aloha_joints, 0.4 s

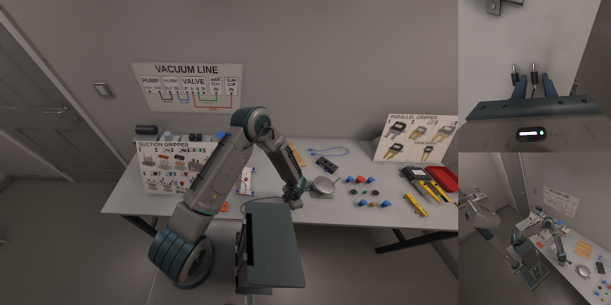R joints 118 57 -36 110 74 24 -43, -375 -274 14, -20 -5 -98, -27 96 1, 32. Torso joints 599. Base. Head -87 48. Camera -73 72 789, 3 -66 -75, -100 -5 0
[2.062, 0.991, -0.620, 1.924, 1.297, 0.424, -0.750, 0.29, 0.599, 0.000, 0.000, 0.000, -1.519, 0.845]

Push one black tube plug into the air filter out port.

[2.062, 0.992, -0.620, 1.924, 1.297, 0.424, -0.749, 0.00, 0.599, 0.000, 0.000, 0.000, -1.518, 0.844]
